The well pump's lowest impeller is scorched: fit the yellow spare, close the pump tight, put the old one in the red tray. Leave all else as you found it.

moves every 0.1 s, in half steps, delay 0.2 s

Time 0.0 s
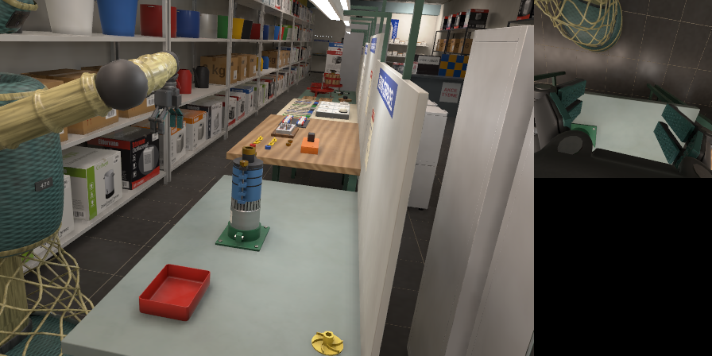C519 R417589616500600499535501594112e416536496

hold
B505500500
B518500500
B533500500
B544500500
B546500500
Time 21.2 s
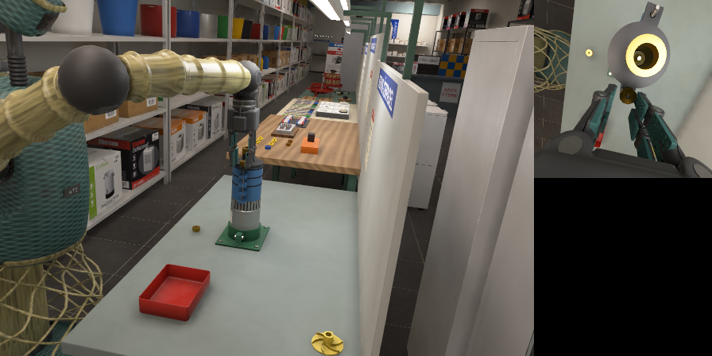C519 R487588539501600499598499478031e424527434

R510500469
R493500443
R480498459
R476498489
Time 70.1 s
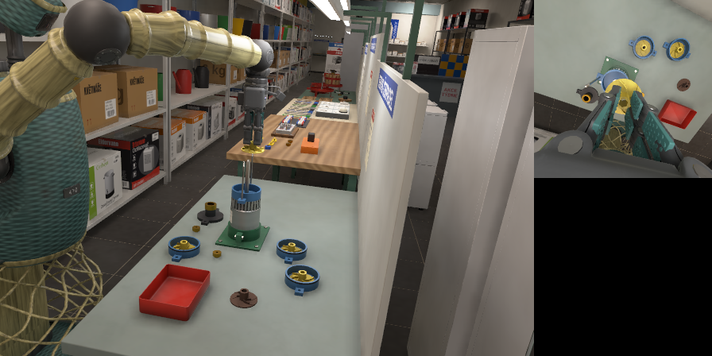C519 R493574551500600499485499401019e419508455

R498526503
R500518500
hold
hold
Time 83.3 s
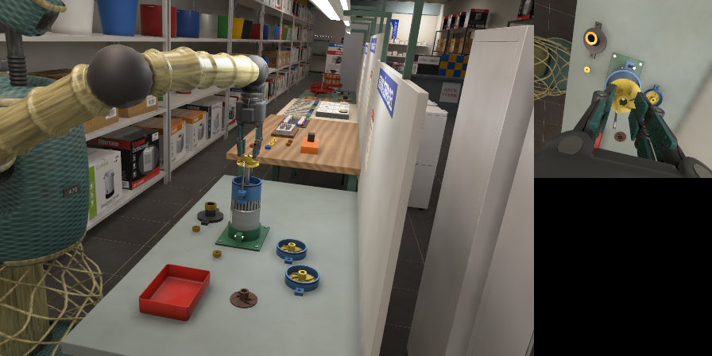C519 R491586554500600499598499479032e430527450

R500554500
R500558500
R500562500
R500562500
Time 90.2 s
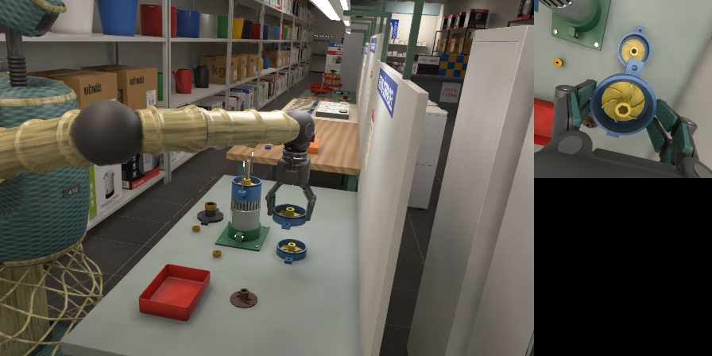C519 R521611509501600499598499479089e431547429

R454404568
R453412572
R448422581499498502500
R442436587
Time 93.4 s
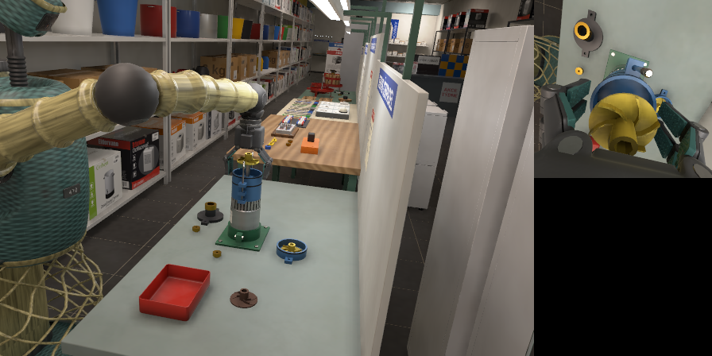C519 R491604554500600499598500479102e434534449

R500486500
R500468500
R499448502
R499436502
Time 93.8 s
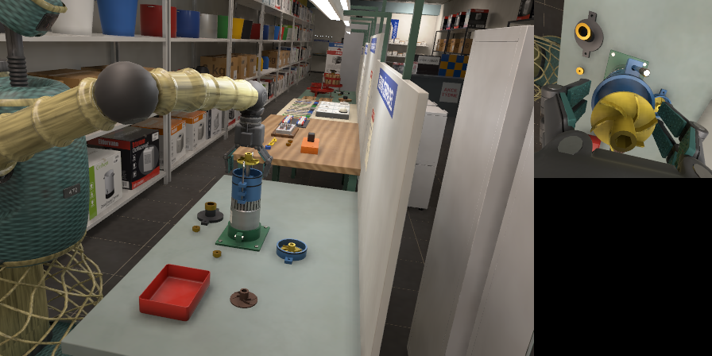C519 R491602554500600499598500479102e433534449

R500434500
R501442503500500500460
R499462502500500500460
R502480501500500500460
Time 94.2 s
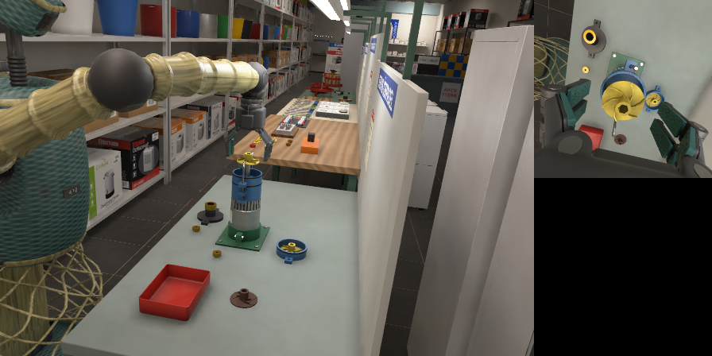C519 R491588554500600499598500479102e431528450

R500492500500500500460
R500504500500500500467
R500516500
R500530500
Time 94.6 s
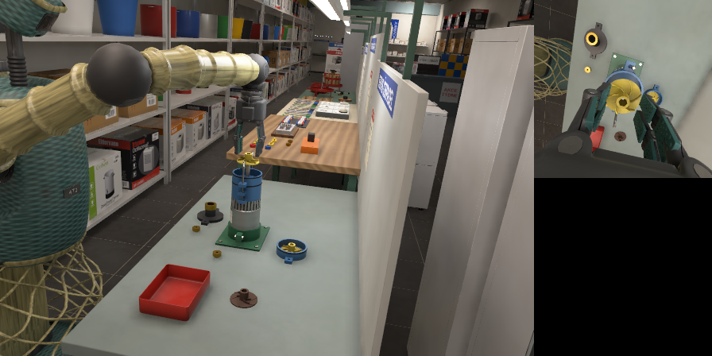C519 R491584554500600499598500479047e430526451

R500544500
R500550500
R500558500
R500564500
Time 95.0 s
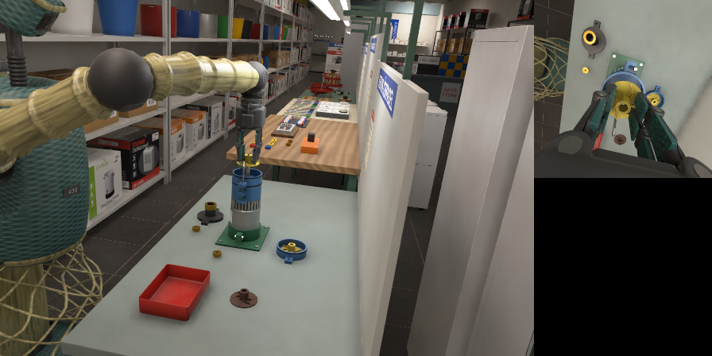C519 R491590554501600499598499479032e431528450

R500558500
R500548500
R500540500
R500532500
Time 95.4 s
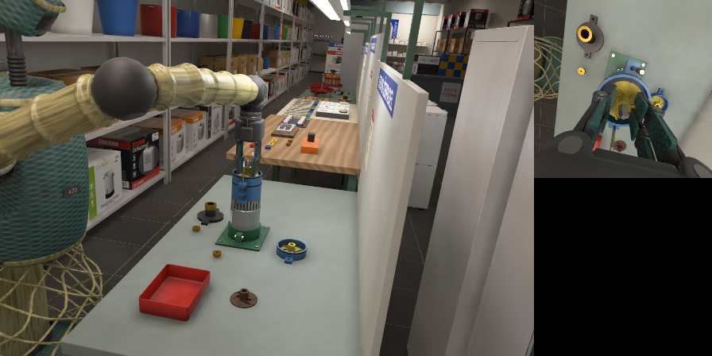C519 R491600554501600499598499479032e433532449

hold
hold
R500506500
R500488500
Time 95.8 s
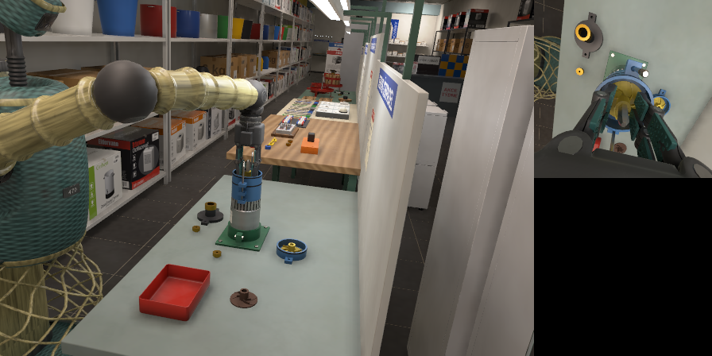C519 R491602554501600499598499479032e433533449

R500452500
R497416501
R500404500
R506414497
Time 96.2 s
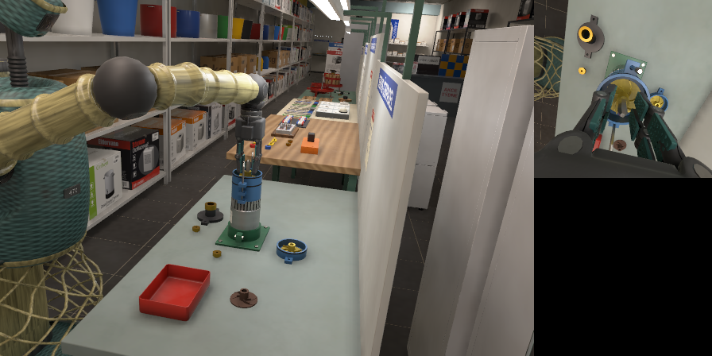C519 R491595554500600499598500479032e432532450

R524446486
R545476473500500500540
R573500456500500500540
R594514443500500500540
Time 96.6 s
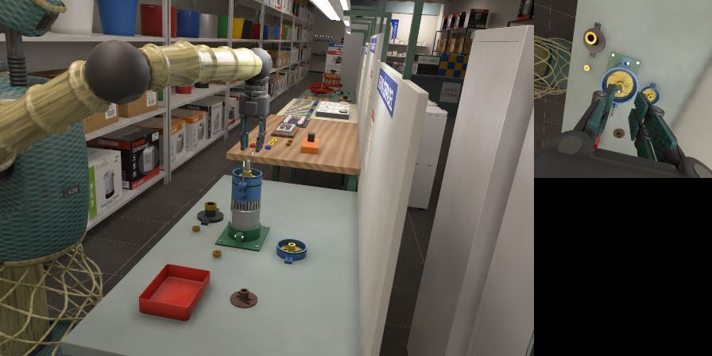C519 R495579552500600499598500480032e429525451

R603526436500500500540
R603540436498500499538
R589566444
R568594456
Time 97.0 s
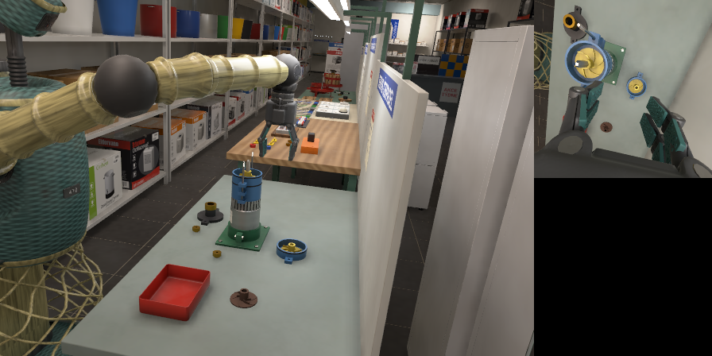C519 R515583539499600500598501479075e433531451

R543614473
R519626487
R504630497
R500628500501502498500
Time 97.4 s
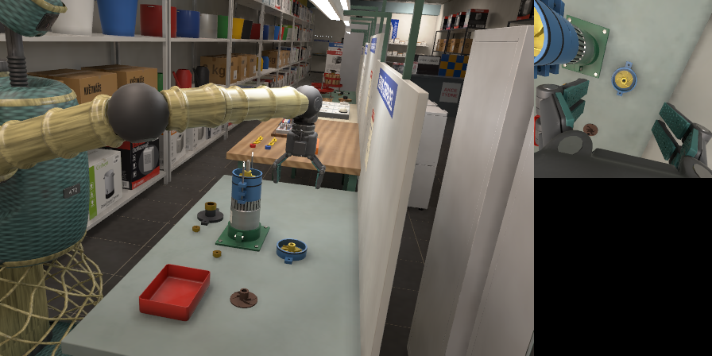C519 R528604531499600499598500479106e438543451

R500616500
R500598500
R499568502
R497540501
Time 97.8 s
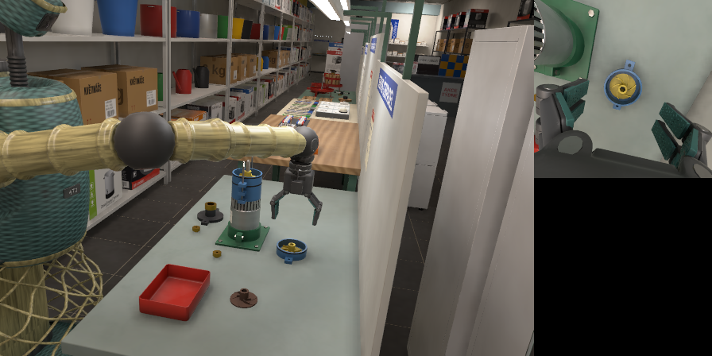C519 R528631530500600499598500479106e441556449

R498516499
hold
hold
hold
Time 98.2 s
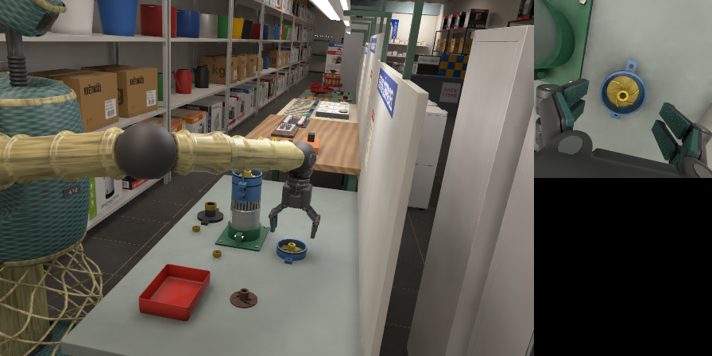C519 R528639530500600499598500479106e442562448

R499510502500500500496
R499526502
R502546501
R502556501
R499548502
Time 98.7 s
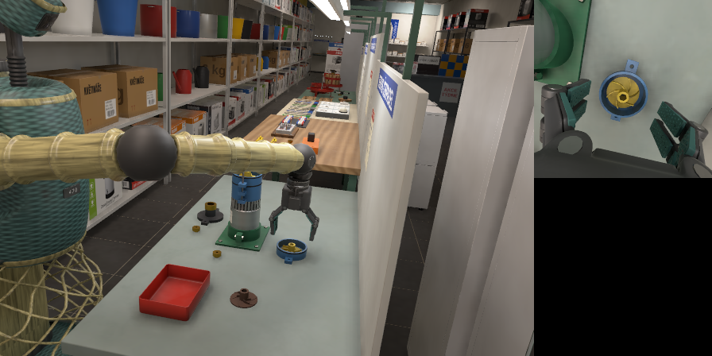C519 R528642530500600499598500479102e443563448

R500530500
R500512500
R500504500500500500473
R500502500
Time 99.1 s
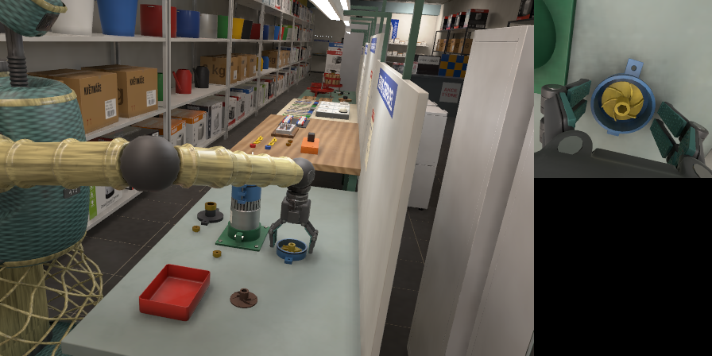C519 R528651531500600499598500479102e444568449

hold
hold
R500498500
R500486500
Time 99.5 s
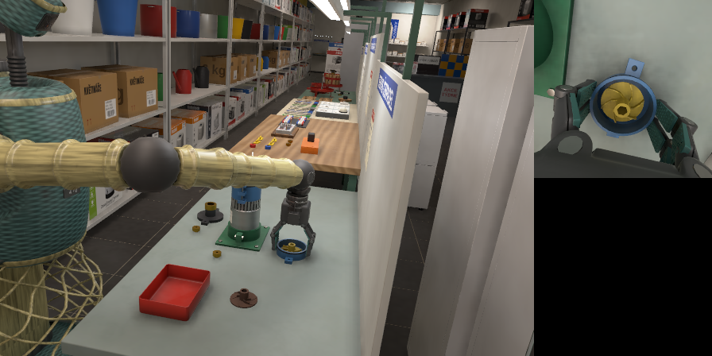C519 R528652531500600499598500479089e444569449

R500466500
R499432502
R496404503
R494386503
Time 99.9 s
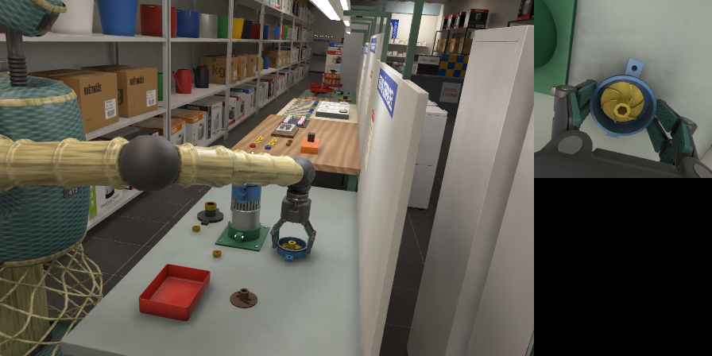C519 R528649530500600499598500479089e443567449

R490378506
R485376510
R483378513
R480378514
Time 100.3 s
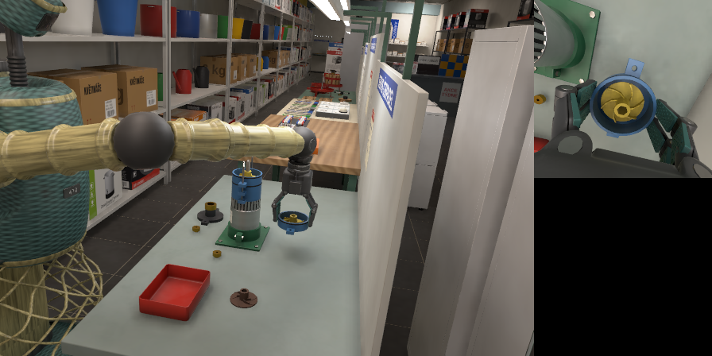C519 R527625531500600500598500479089e441554448

R475380516
R462386522498498499500
R449394533
R431414546
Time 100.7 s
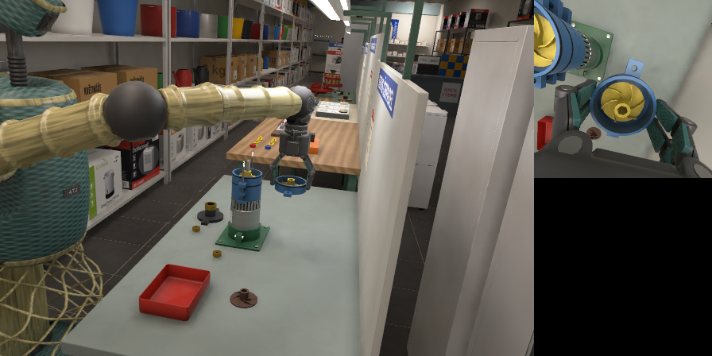C519 R523598534500600500598500479089e437541450

R415438553
R406460557
R409476556
R429496545501500503500
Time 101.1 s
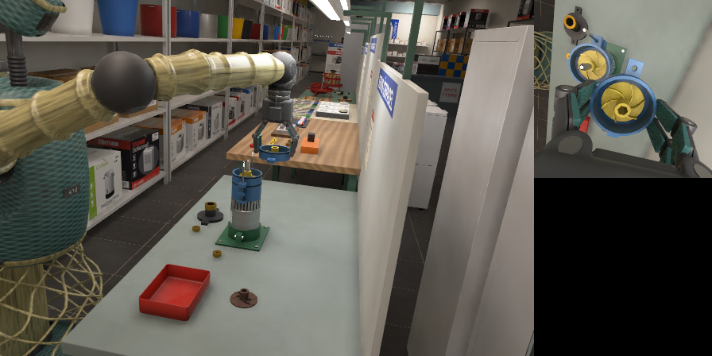C519 R508579544501600499598498480089e431528451

R453512531
R478524515
R494528503
R500520500
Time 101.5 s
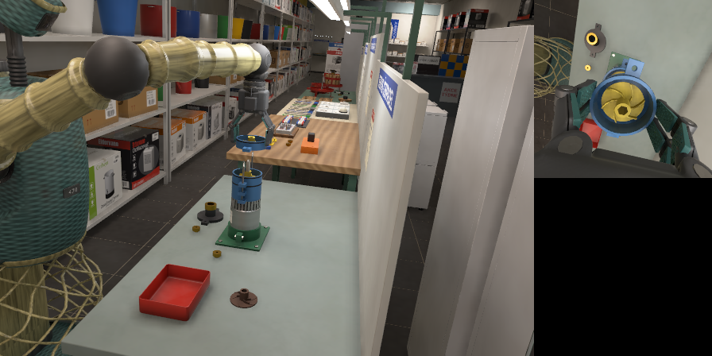C519 R492577554501600499598499479089e429523452

hold
hold
hold
R500510500
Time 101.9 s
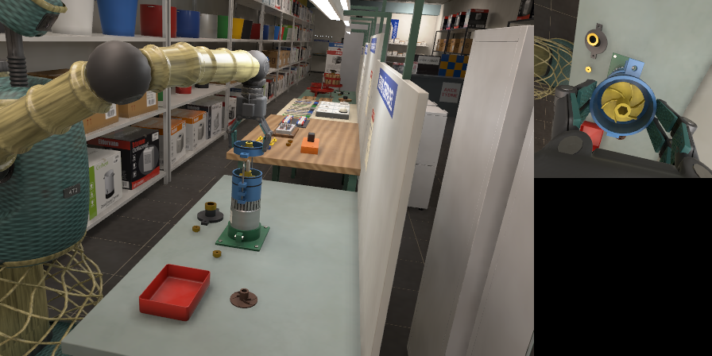C519 R491582554500600499598500479089e429525451

R501522498
R498532499
R498536499
R500542500
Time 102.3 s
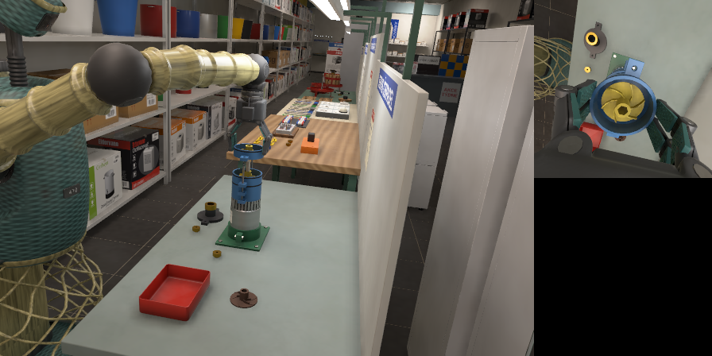C519 R491585554500600499598500479089e430526451

R500546500
R500540500
R500530500
R500514500
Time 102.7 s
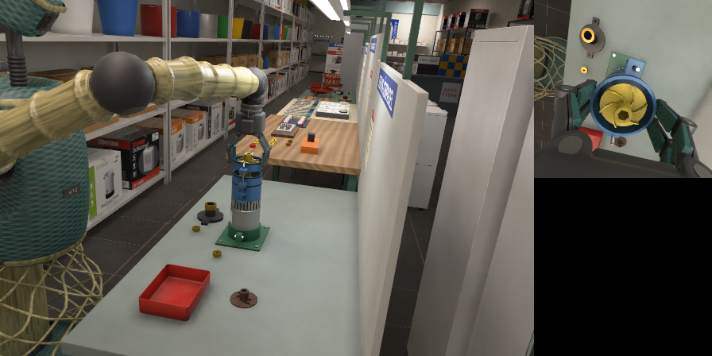C519 R491595554500600499598500479089e432530450

R500504500
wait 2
R500500500500502500513
hold
R499498502500500500500
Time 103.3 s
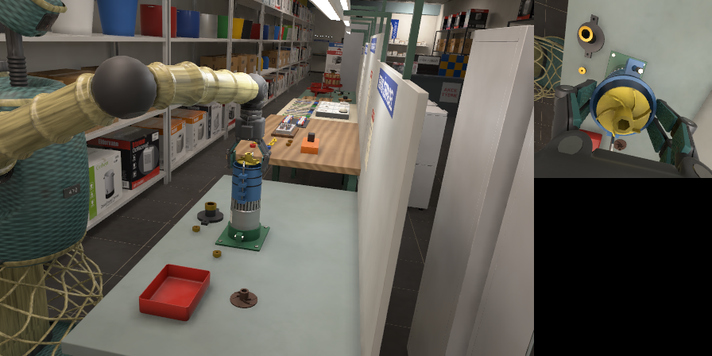C519 R491597554500600499598500479089e432531450

hold
R500494500
R500484500
R500466500
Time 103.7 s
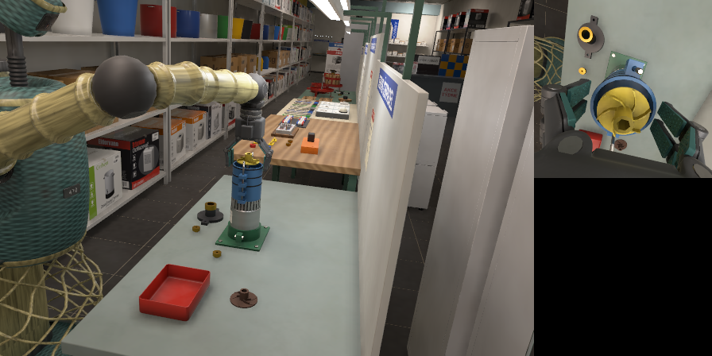C519 R491597554500600499598500479102e432531450

R499446502
R499444502500498500460
R497458501500498500460
R500476500500500500460
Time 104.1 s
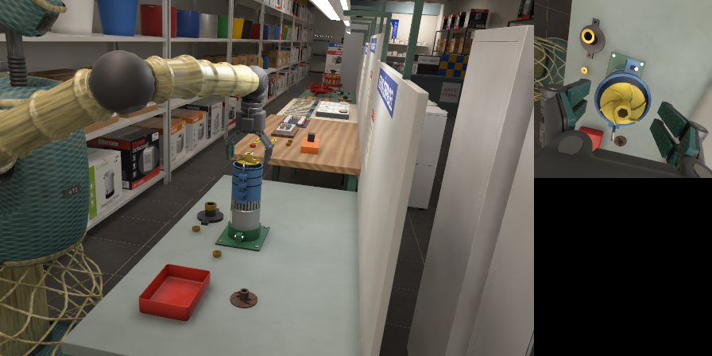C519 R491590554500600499598500479102e431528450

R500490500500500500460
R500504500500500500469
R500516500
R500528500
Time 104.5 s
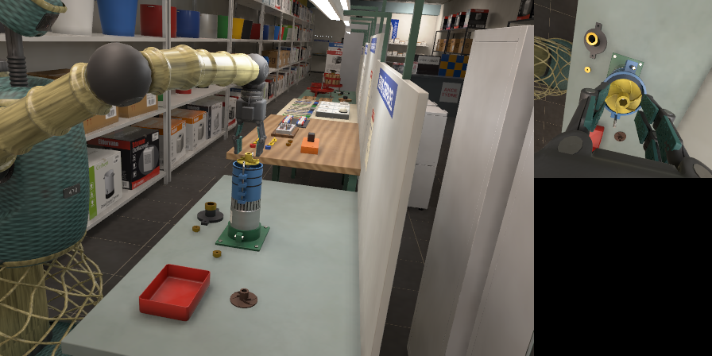C519 R491584554500600499598500480047e430526451

R500540500
R500544500
R500540500
R500542500
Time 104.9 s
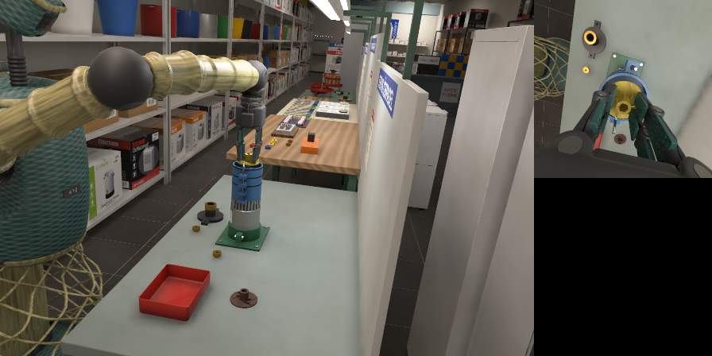C519 R491590554500600499598499479032e431528450

R500538500
R500528500
R500520500
hold
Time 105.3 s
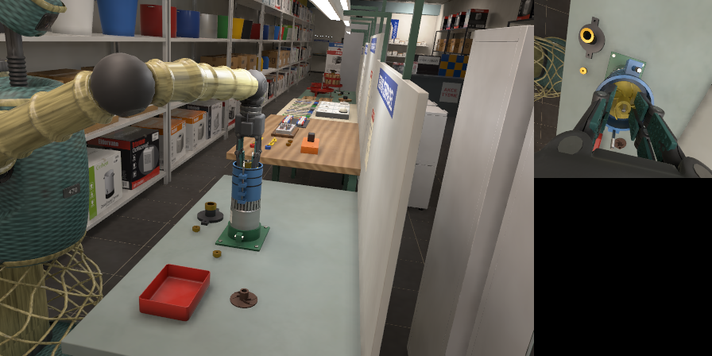C519 R491595554501600499598499479032e432530449

hold
R500506500
R500488500
R500452500
R498420503
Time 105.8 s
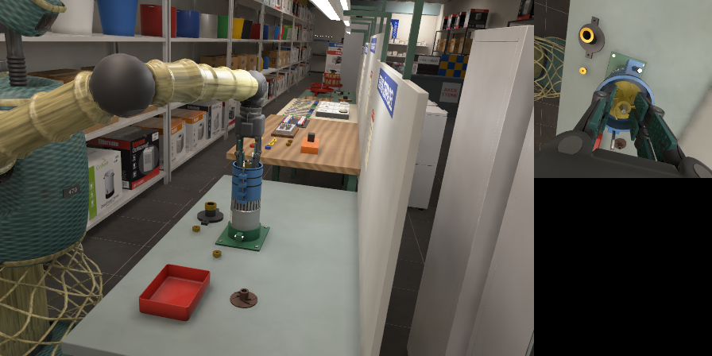C519 R491595554500600499598499479032e432530450

R489422512
R480444523
R458470545
R437490568500500500533
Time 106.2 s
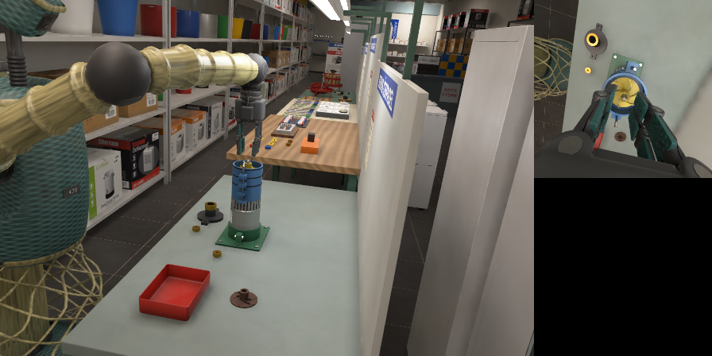C519 R490582555500600499598499480032e429525451

R421508584e505488544
R418526589
R428558579
R440588562
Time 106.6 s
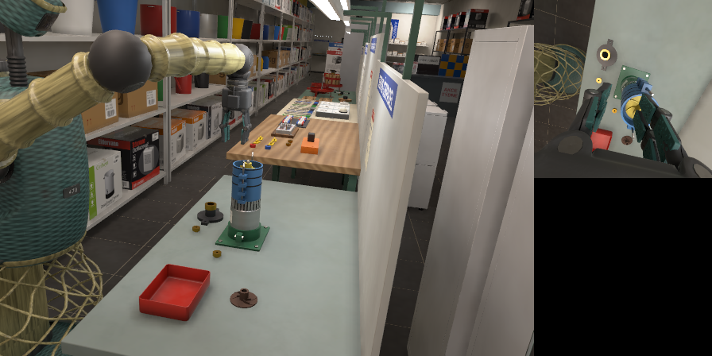C519 R477579569501600499598499479060e429520459

R457612544
R473624528
R480630519
R484628516
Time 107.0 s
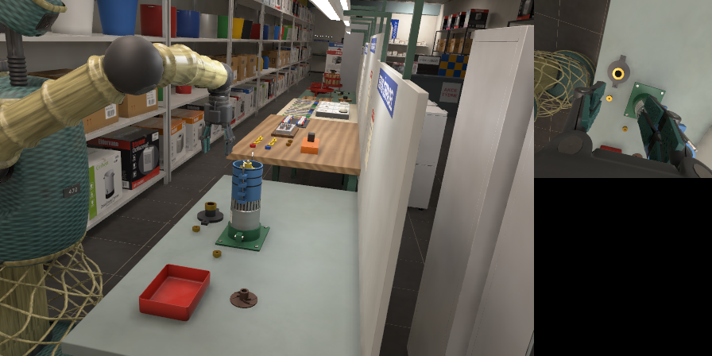C519 R464597583501600499598499479065e433524468

R490614510
R494596503
R497566501
R500540500
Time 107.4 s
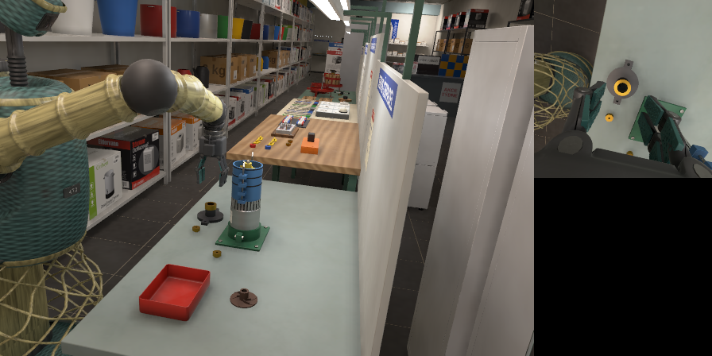C519 R461624587500600499598499479065e439535473

R500518500
hold
hold
hold
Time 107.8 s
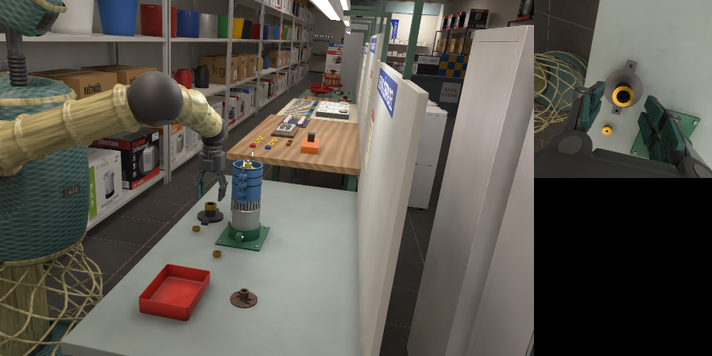C519 R461635587501600499598499480065e441540474

R500510500500500500490
R500522500
R500540500
R499550502
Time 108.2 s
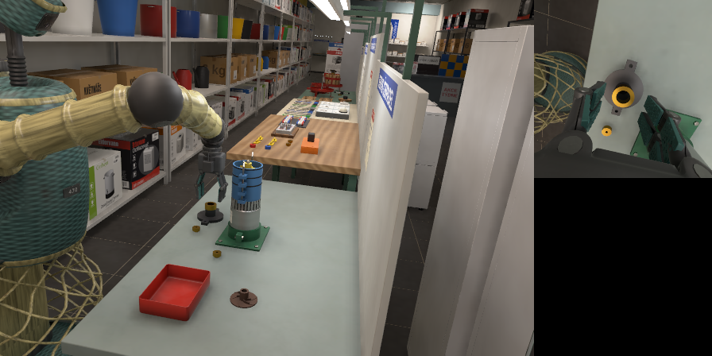C519 R461636587501600499598499480059e441540474

R499542502
R500526500
R500512500
R500506500500500500470
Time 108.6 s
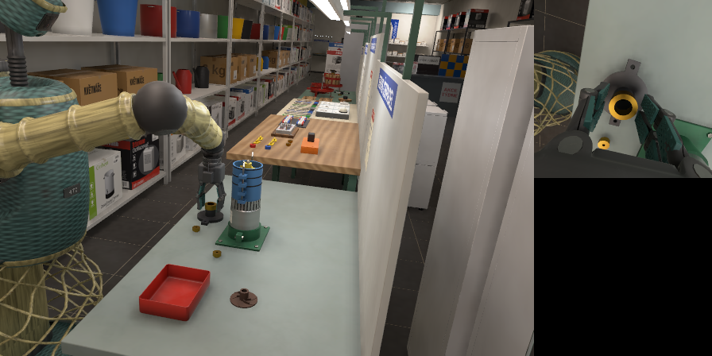C519 R461646587501600499598499480055e443545476

hold
hold
hold
R500498500
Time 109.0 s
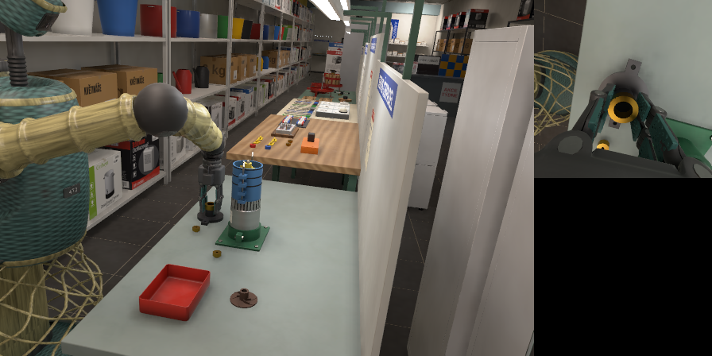C519 R461647587500600499598499480036e443546476

R500486500
R500468500
R501438498
R504408497
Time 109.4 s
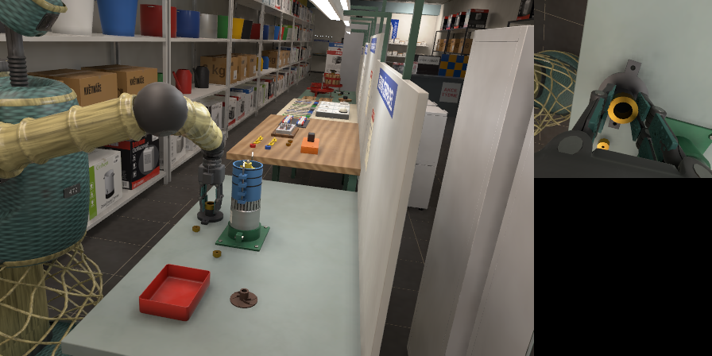C519 R461645587500600499598499480036e443545476

R507384495
R509372492
R512368486
R513368485
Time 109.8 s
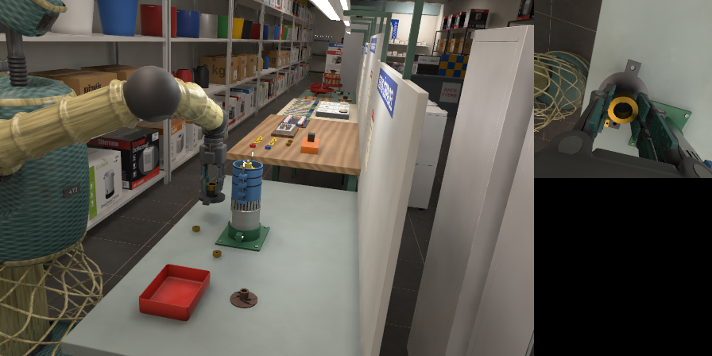C519 R462624586500600499598499480036e439537473

R519368483
R523372479
R534380464
R546390450
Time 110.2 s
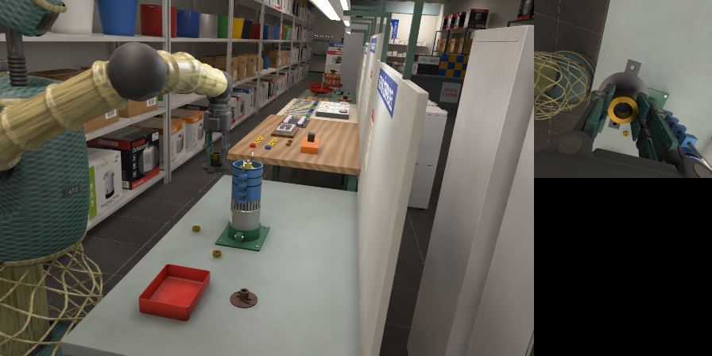C519 R465596582500600499598500480036e433526468

R562414434
R574438422
R576462419
R570476425
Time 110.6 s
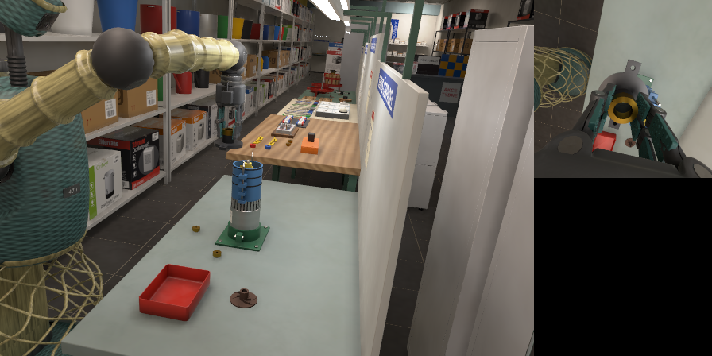C519 R477575570500600500598500480036e429519461

R552496444
R533512466
R515524486
R505524496
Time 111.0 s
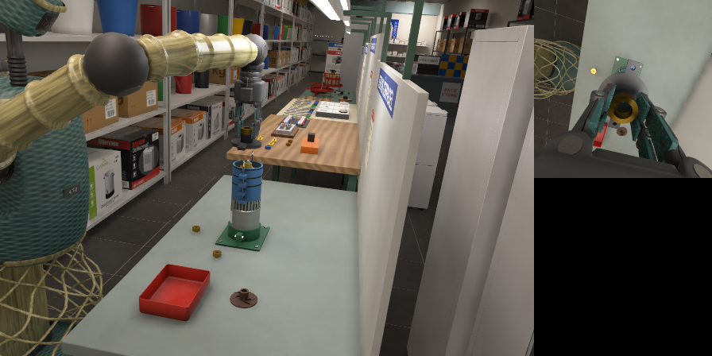C519 R490572555500600500598500480036e428521453

R500514500
hold
R497496501
hold
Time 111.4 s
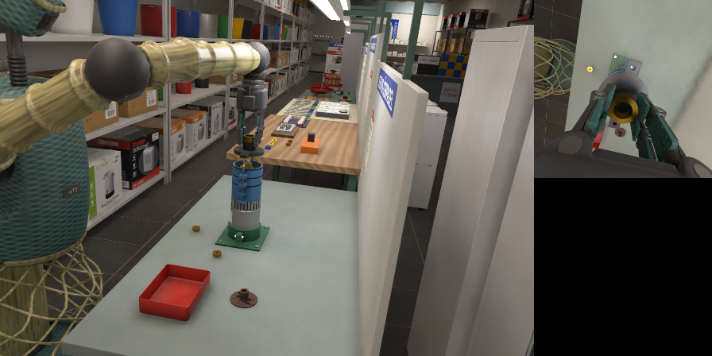C519 R491576554500600499598500479036e429524451

hold
hold
R499506502
R499516502
R500524500
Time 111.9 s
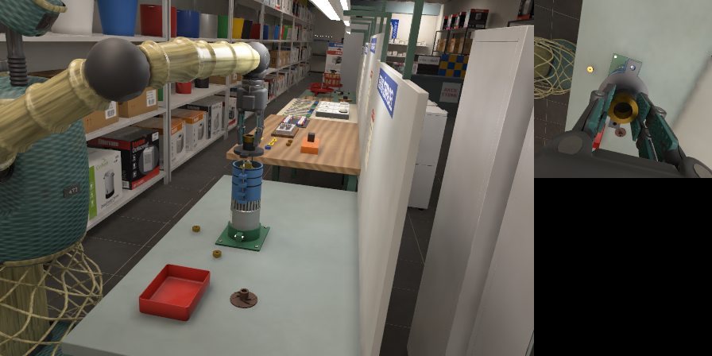C519 R491576554500600499598500479036e429524451

R500528500
R500526500
R500520500
R498510499
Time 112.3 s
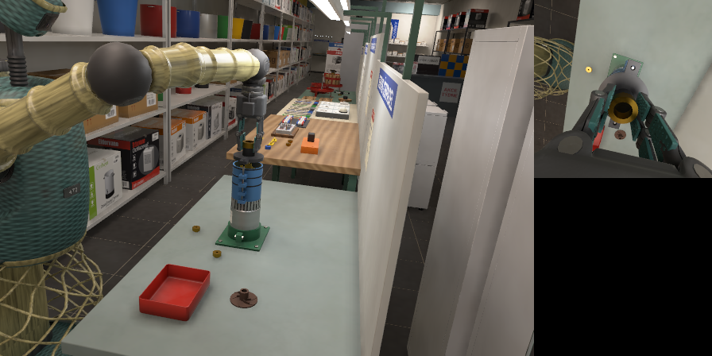C519 R491582554500600499598500479036e430526451

hold
hold
hold
R499498502500500500524
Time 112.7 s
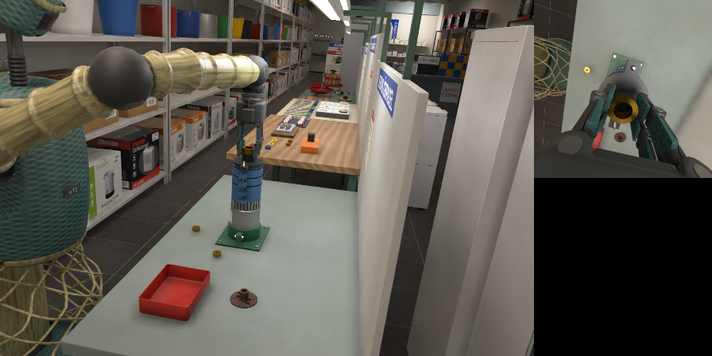C519 R491585554500600499598500479036e430527450

hold
hold
hold
R500494500
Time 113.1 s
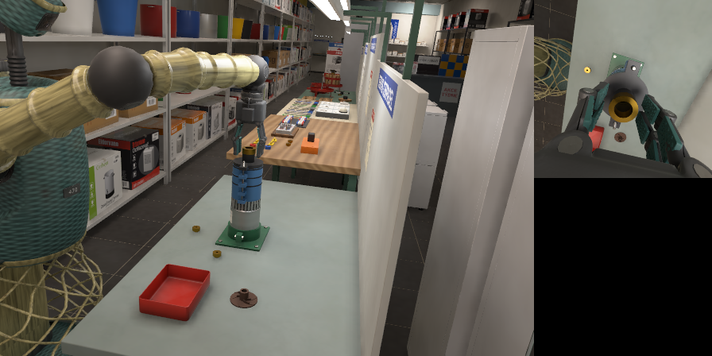C519 R491585554500600499598500479061e430527450

R500482500
R497458501
R495434502
R481430505500498500500
